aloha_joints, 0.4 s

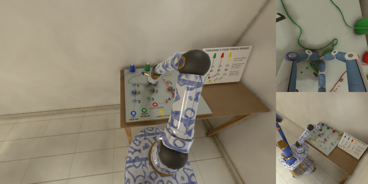R joints 22 36 22 105 -30 16 78, 628 -42 785, 45 2 -89, 47 -85 22, 16, tips 0 -16 132, 14 8 132, -14 8 132. Torso joints 412. Base. Head -6 51. Camera 15 142 1430, 62 -7 -78, -11 -99 0
[0.392, 0.625, 0.376, 1.837, -0.531, 0.281, 1.365, 0.11, 0.000, -0.016, 0.132, 0.014, 0.008, 0.132, -0.014, 0.008, 0.132, 0.412, 0.000, 0.000, 0.000, -0.113, 0.897]

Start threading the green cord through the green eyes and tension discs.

[0.393, 0.630, 0.378, 1.828, -0.530, 0.287, 1.362, 0.14, 0.000, -0.018, 0.132, 0.015, 0.009, 0.132, -0.015, 0.009, 0.132, 0.412, 0.000, 0.000, 0.000, -0.111, 0.897]
